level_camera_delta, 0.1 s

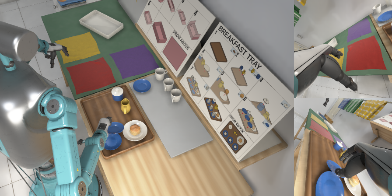R -220 1305 877, 8 92 39, 20 -40 89, 30, tips 15 24 124, 21 68 125, 4 69 125. L -504 1191 1262, 0 100 0, -57 0 -82, 96, tips 15 12 123, 21 -106 124, 4 -106 125. Base. Camera 1392, -1 77 64, 100 1 0

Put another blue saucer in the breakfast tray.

R506504491508497498501t500500500i500500500m500500500 L500500500 B500500500
